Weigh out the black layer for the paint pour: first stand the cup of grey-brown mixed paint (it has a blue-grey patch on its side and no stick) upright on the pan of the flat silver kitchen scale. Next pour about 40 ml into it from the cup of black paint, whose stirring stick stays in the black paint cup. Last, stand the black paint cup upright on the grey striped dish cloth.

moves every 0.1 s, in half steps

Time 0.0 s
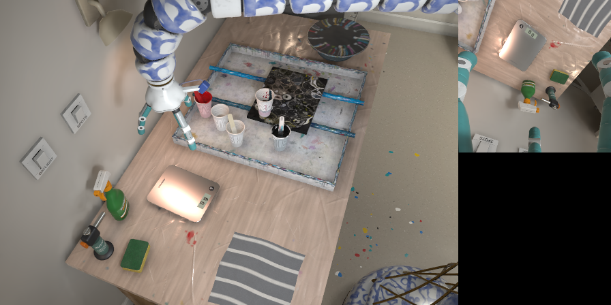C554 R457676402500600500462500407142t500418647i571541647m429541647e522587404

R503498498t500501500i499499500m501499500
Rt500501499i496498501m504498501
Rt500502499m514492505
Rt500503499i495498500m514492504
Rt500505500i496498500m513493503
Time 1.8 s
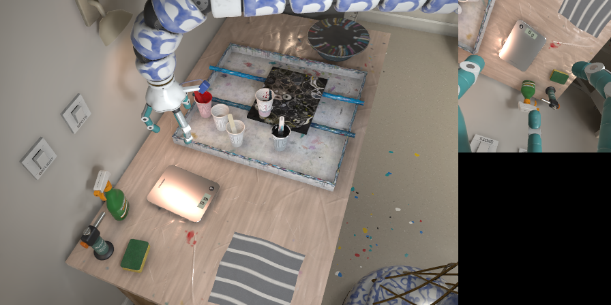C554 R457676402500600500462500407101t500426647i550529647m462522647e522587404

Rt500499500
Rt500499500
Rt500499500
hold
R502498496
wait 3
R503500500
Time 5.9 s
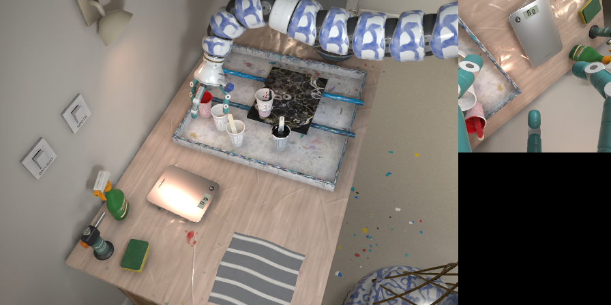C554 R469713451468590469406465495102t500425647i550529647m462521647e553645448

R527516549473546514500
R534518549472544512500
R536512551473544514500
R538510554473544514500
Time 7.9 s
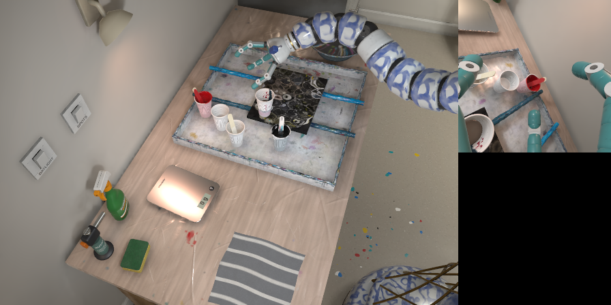C554 R506712493413548488475478594102t500425647i550529647m462521647e612689452

R558484516482522513500e555528481
R554484514485520513500e552526481
R551486510485518513500e549524480
R550486509486518512500e547522480
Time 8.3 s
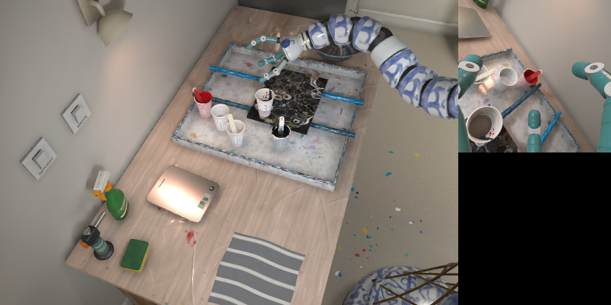C554 R515710497409541495488486598102t500425647i550529647m462521647e620693449

R546484507486516512500e542520480
R542482505488514511500e536516482
R538484502489512508500e533514484
R536488499490510507500e530512484
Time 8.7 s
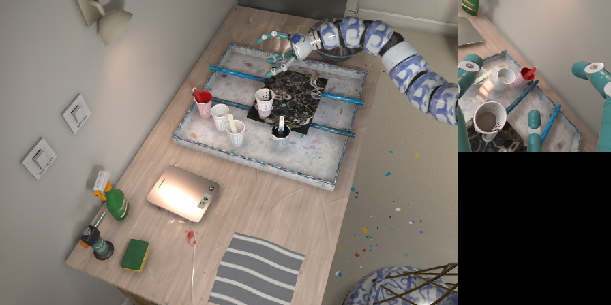C554 R522707498407536500497492600102t500425647i550529647m462521647e627696446

R532490497490510507500e529512485
R527490496493508507500
R522488497493506507500
R519488499495506506500
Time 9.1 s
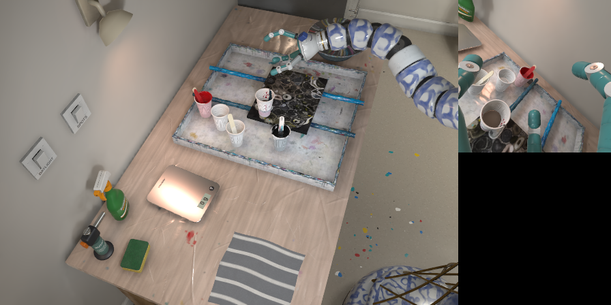C554 R527706498406533503502498600102t500425647i550529647m462521647e631698443

R516490499
R513492498497504502500
hold
hold
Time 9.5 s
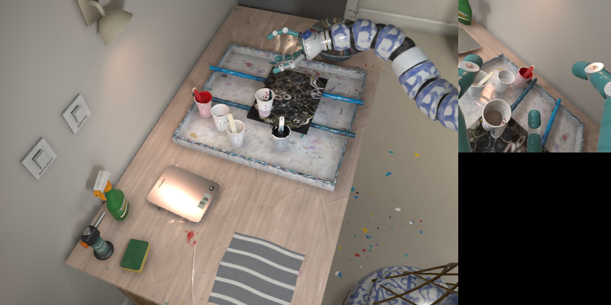C554 R529705499405532504504500600102t500425647i550529647m462521647e632698442

hold
hold
R500504497e506508505
R500518497e506522505
R500536497e505540504
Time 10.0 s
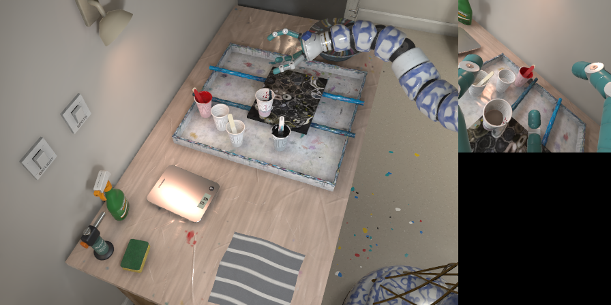C554 R529707498405531504504500600102t500425647i550529647m462521647e633699442

R502552499e503554500
R503566498e502564499
R503570498e502566499
R503566498e502564499
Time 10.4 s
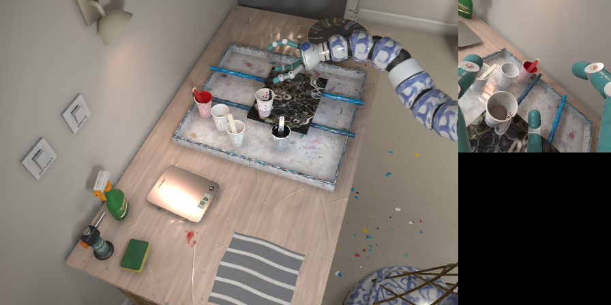C554 R529717498405531504504500600102t500425647i550529647m462521647e633708442

R502562499e500562500
R500556497e501560502
R500554497e501560502
R500544497e500556503
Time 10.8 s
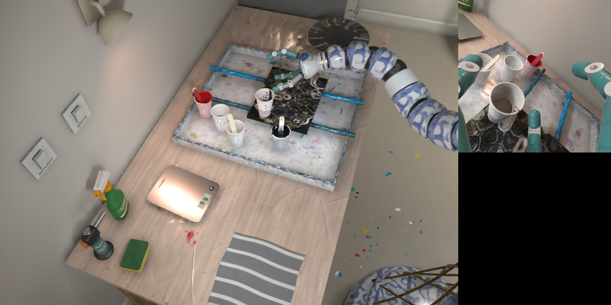C554 R529727498405531504504500600102t500425647i550529647m462521647e633718442

R502530499e500540503
hold
hold
hold
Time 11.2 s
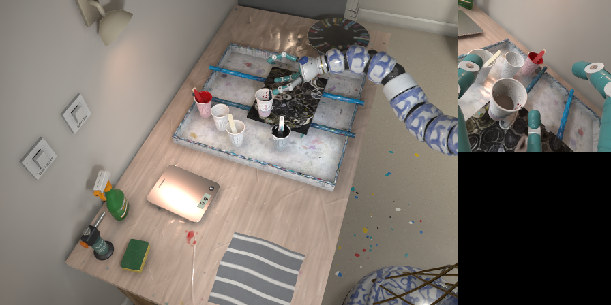C554 R529730499405531504505500600102t500425647i550529647m462521647e633723442

R500502497t500499500
R500512497t500498500
R498526497501500502500
R495548496
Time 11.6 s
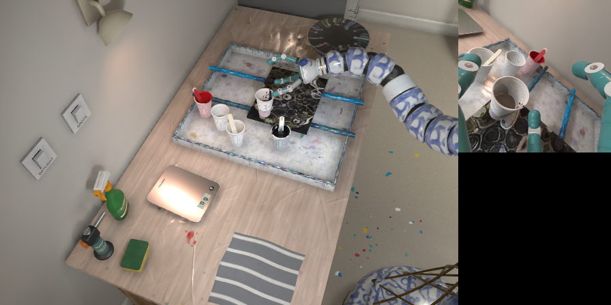C554 R529732498405531504504500600103t500423647i550529647m462521647e633724442

R489568498
R483582500
R479592498
R476592497500500500500
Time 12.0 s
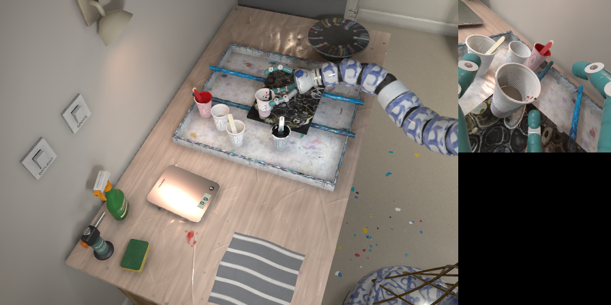C554 R526746499405530504504500600103t500423647i550529647m462521647e632727441

R478586496
R482572498
R486556498
R492534496
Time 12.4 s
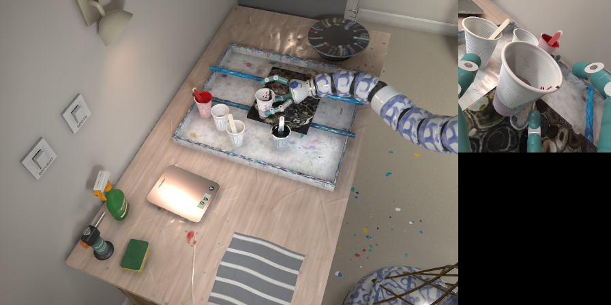C554 R523757499405530504504500600103t500423647i550529647m462521647e629730442

R498516497
hold
hold
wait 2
R500498497t500508502i494496500m503499501
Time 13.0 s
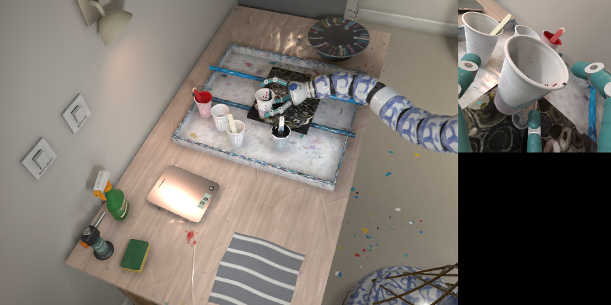C554 R523759499405530504504500600103t500423647i550529647m462521647e628730442

Rt500510502i496498501
Rt500510502
Rt500509502i498499501m502499501
Rt500509501i497498501m502499501
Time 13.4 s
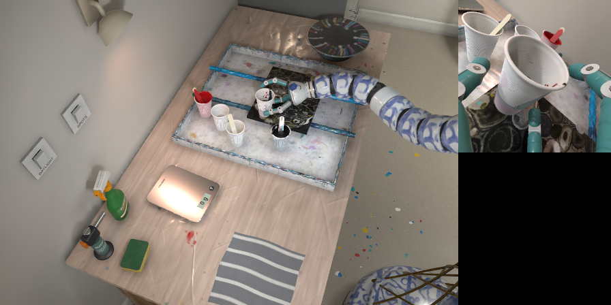C554 R522759499405530504504500600091t500434649i546527648m465520648e628730442

Ri496498501m502499501
Rt500505500i496498501m502499501
Rt500505500i496498501m503498501
Rt500505500i496498501
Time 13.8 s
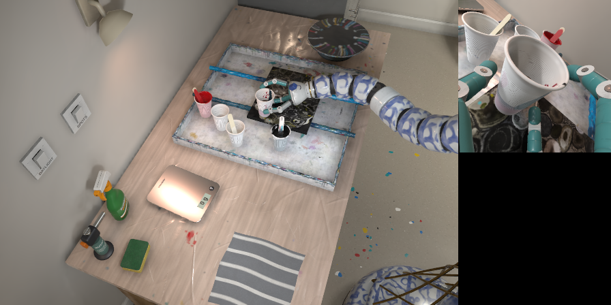C554 R522759499405530504504500600081t500442650i542525649m467519649e628730442

Ri496497500m504498500
Rt500504499i495497500m504498500
Ri495497500m504497500
Rt500503499m504497500
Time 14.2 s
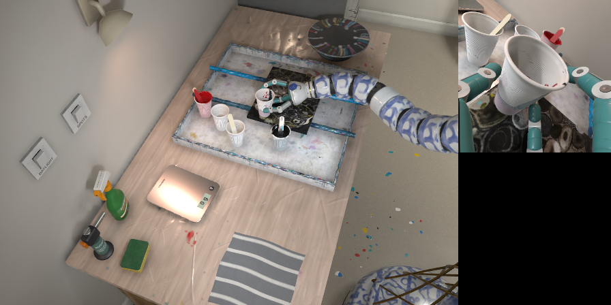C554 R522759499405530504504500600070t500447649i537521649m471517649e628730442

Rt500504499i496498500m504497500
Rt500504499i496497500m505498499
Rt500505499i496497500m505498499
Rt500506499m505497499
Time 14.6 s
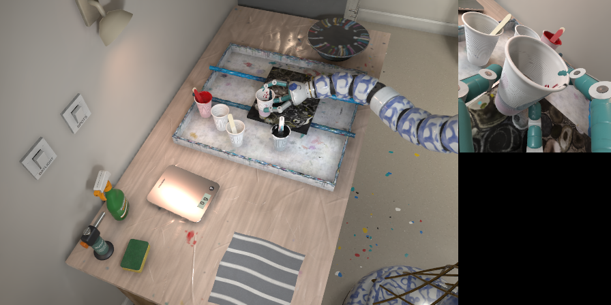C554 R522759499405530504504500600063t500449648i534520649m475515649e628730442

Rt500508499m505497499
Rt500509499i499498500m503496499
Rt500510499
Rt500511498m501496499
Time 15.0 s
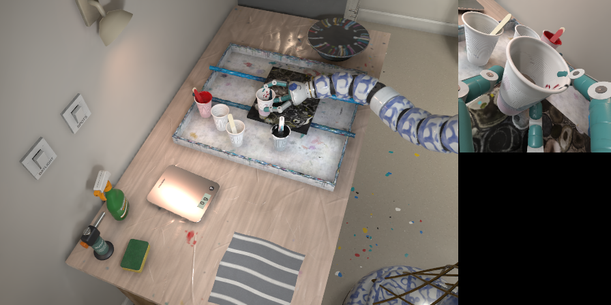C554 R522759499405530504504500600060t500452647i534520650m477515649e628730442

hold
hold
hold
R500482497
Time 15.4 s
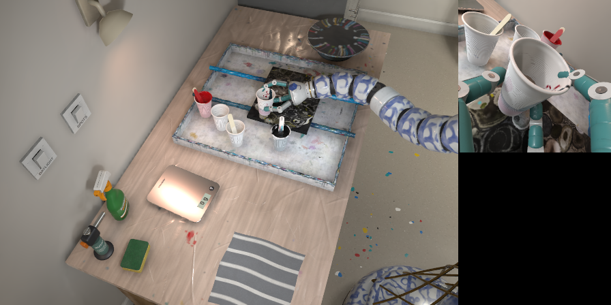C554 R522759499405530504504500600060t500455647i533522650m476516649e628730442

R499464496
R491442487
R479426473500502500500
R456424451
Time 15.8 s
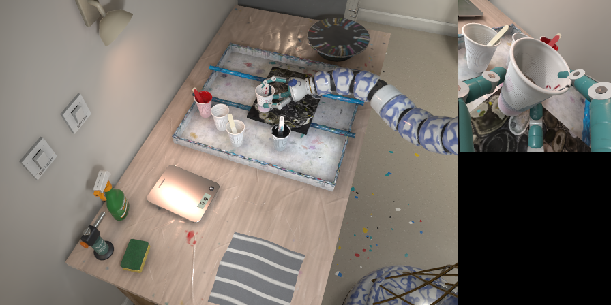C554 R522753498405531504504500600060t500455647i533522650m476516649e628729440

R434432427500502500500
R416442412500504500500
R407458402
R403470397500504500500
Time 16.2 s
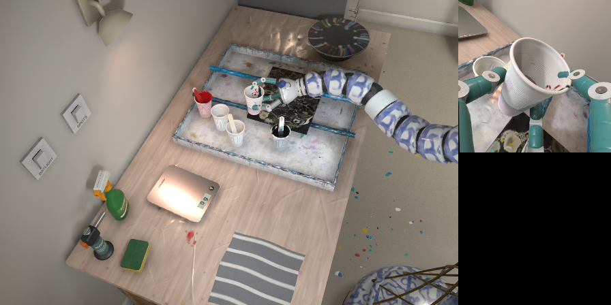C554 R510743485405532506506500600060t500455647i533522650m476516649e620727431

R402480395500504500500
R404492394500504500500
R404498391500506500500
R403504392500506500500e437494424
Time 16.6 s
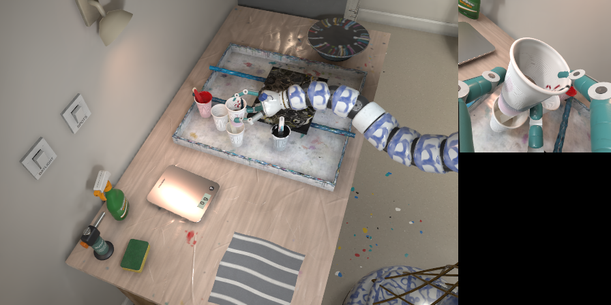C554 R494741469406532508508500600060t500455647i533522650m476516649e610726419

R404510391499506498500e437492427
R403514392
R404518394500506497500
R405522396
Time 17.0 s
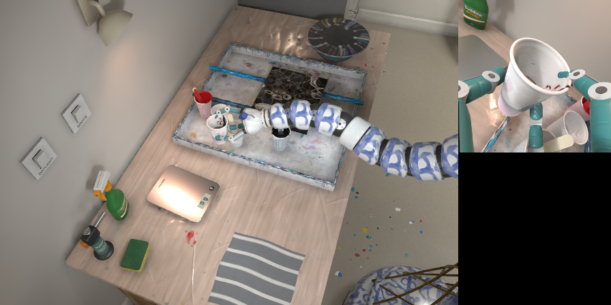C554 R479743452406533510511501599060t500455647i533522650m476516649e600724407

R404526394502506499500
R408534396
R409540398500504500500
R414556402499504498500
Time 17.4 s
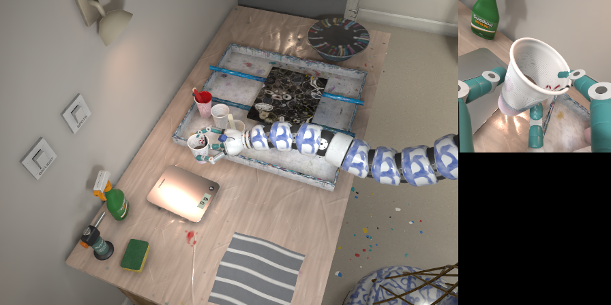C554 R463749436407534513514500599060t500455647i533522650m476516649e589722397

R419564408
R433576425500502497500
R453584443500502497500
R474576467
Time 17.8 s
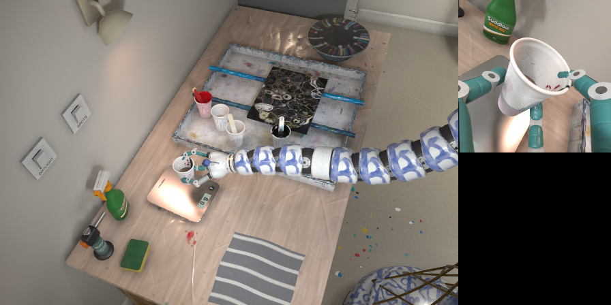C554 R451760422407534514515500599060t500455647i533522650m476516649e579720395

R490560485
R500540500
hold
hold
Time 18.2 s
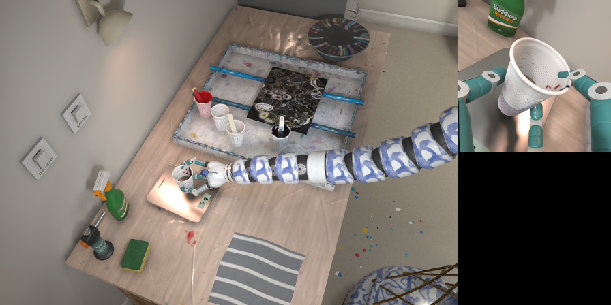C554 R450768421407534515516500599060t500455647i533522650m476516649e578723398

hold
R500500500
hold
R500498497
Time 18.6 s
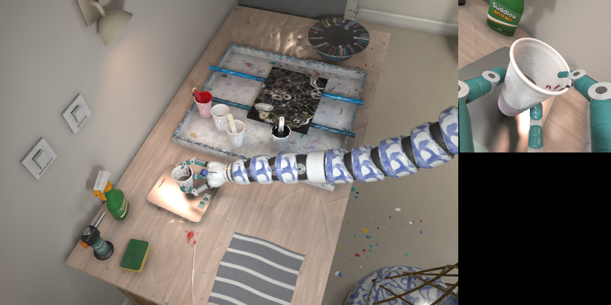C554 R450769421407535515516500599060t500455647i533522650m476516649e577723398

hold
R502504496
R502508496
R502512496
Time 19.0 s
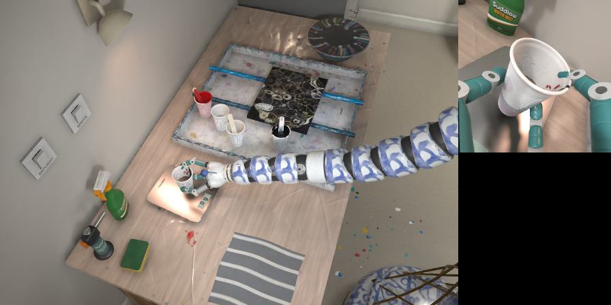C554 R450770421407535515516500599060t500455647i533522650m476516649e577724398

R500510497
hold
R499504498
R500504500
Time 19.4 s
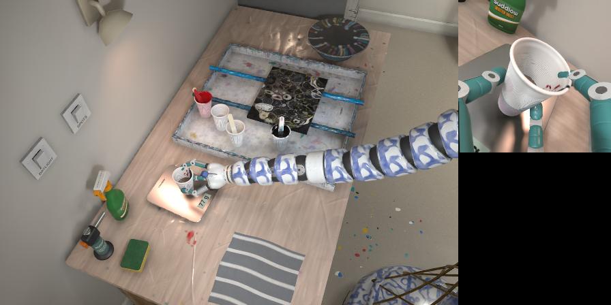C554 R450771421408535515516500599060t500455647i533522650m476516649e577724399

R502506499
hold
R500496497500500500500
R500496497
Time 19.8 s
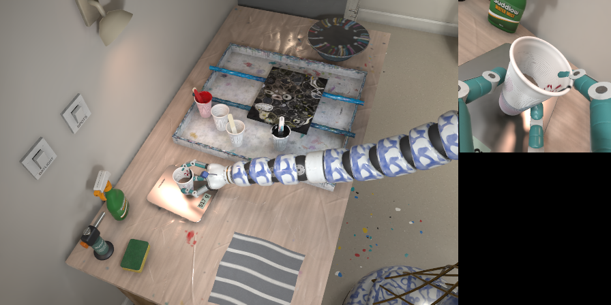C554 R450772421408535515516500599059t500455646i534521650m478516649e577724399

hold
hold
hold
hold
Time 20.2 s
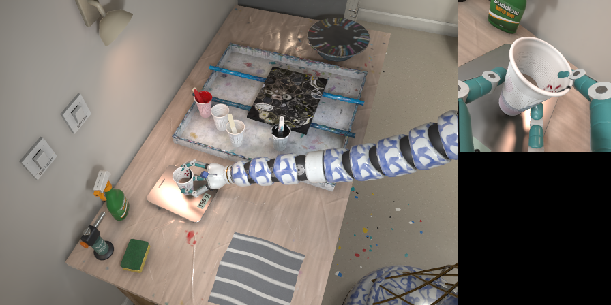C554 R450771421408535515516500599059t500455646i534521650m477517649e577724399

R502496499t500491500i506504500m496502500
hold
hold
Rt500491500i506503501m496502500
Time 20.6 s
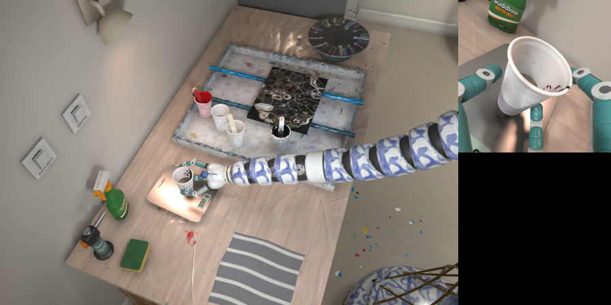C554 R450771421408535515516500599071t500447646i539524650m474518649e577724399

Rt500492499i505502499m497500499
Rt500493500i503500499m496500499
Rt500495500i503500499
Ri503500499m497500499
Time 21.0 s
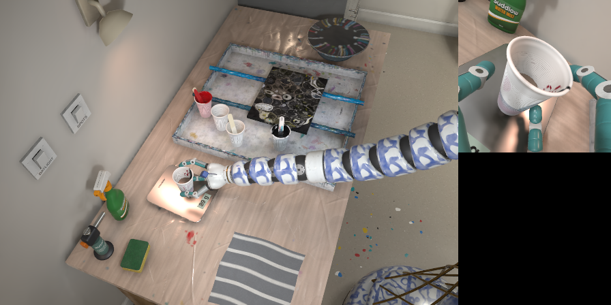C554 R450771421408535515516500599081t500439646i543525649m471518648e577724399

Rt500497500i503501499m497500499
R502498499m497501499
Rt500498500i503502498m497502499
Rt500498501i503502499m496502500
Ri503502499m496502500
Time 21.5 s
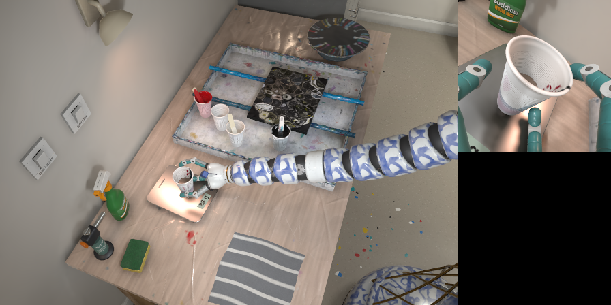C554 R450771421408535515516500599089t500435646i547527647m467520647e577724400

Rt500498500i504502499m496502500
R501494494t500497500
R503492493t500496500
R504488495t500497500
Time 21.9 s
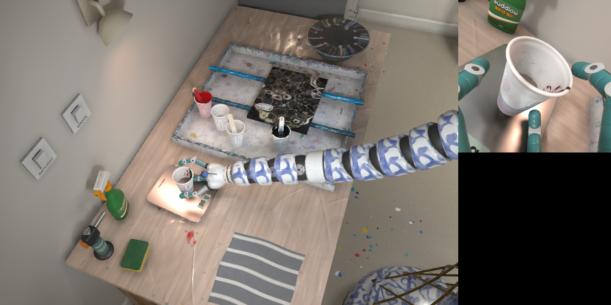C554 R450771421407535515516500599096t500432647i550529647m463521647e577724399

R505484497t500497500
R507482500t500497500
R506478498
R506470498t500497500
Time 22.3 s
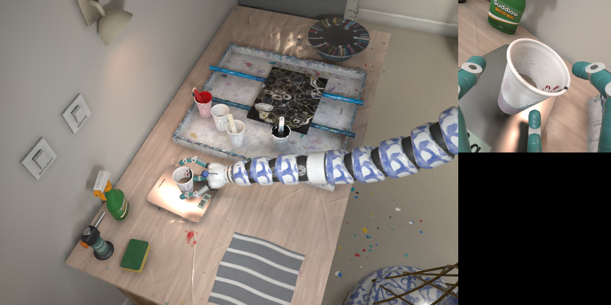C554 R451770421408535515516500599099t500428647i550529646m463522647e578723397

R511450495t500497500
R518426495t500497500
R525404494t500497499e539512480
R532392500501502502500t500497499
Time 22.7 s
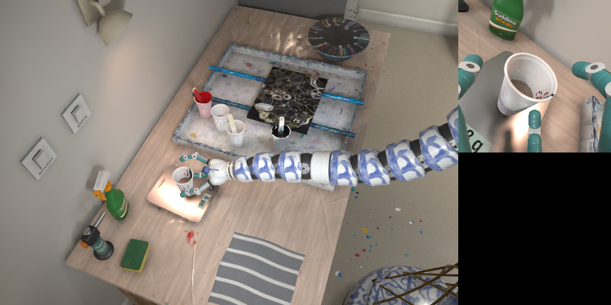C554 R453762420408536515516501599102t500425647i551529646m463522647e580720392

R546394507501506502500
R560382512503510505500
R591392522503516505500
R616422533502522503500
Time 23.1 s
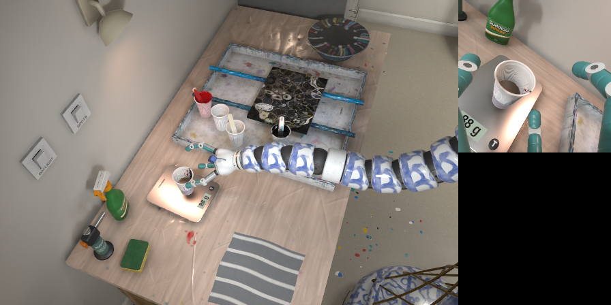C554 R461750423408536518519500598103t500422646i551529646m463522647e589723389

R624452545502526503500
R626474548502530503500
R626484551502530503500
R628490550502532503500
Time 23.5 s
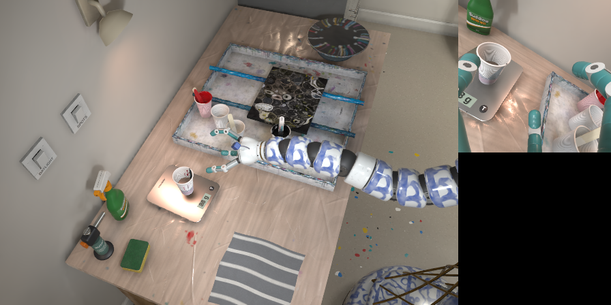C554 R478743430411535529531500595103t500422646i551529646m463522647e603725380

R627490553502532503500
R629494551502534503500
R629496551502534503500
R630498553502534503500
